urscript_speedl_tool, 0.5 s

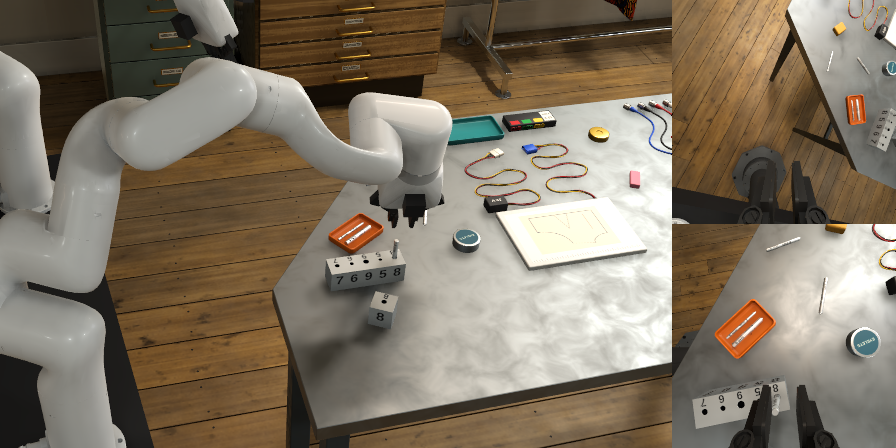R 169 1055 1290, -2 94 34, 100 0 7, 23. L -157 924 1549, 34 94 1, 64 -23 -73, 14. Camera 1182, 3 64 77, 100 -5 0

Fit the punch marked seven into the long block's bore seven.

speedl(in_tool([0.136, 0.085, 0.131, -0.09, -0.01, 0.21]), a=5) # right
rq_move(190) # right
speedl(in_tool([-0.001, 0.001, 0.000, 0.00, 0.00, 0.00]), a=5) # left
rq_move(215) # left
